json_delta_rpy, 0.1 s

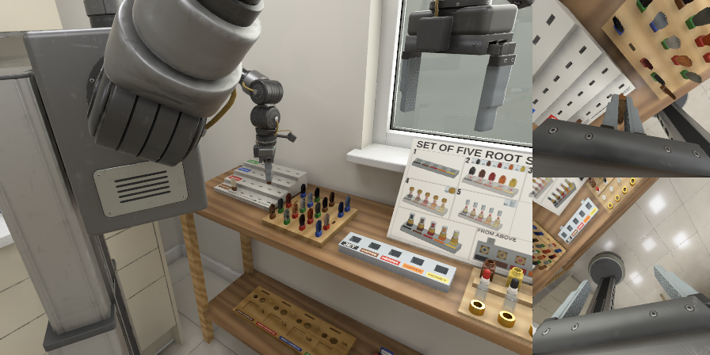R 431 -324 471, 0 0 -100, 0 -100 0, 110. L 439 329 118, 0 0 -100, -46 -89 0, 11. Base. Camera 54 -639 584, 33 85 -41, 92 -38 -6

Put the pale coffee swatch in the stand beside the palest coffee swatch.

{"left": {"position": {"x": -11.0, "y": 19.6, "z": -0.7}, "rotation": {"roll": -0.1, "pitch": -0.1, "yaw": -4.5}, "grip": 0.00}}
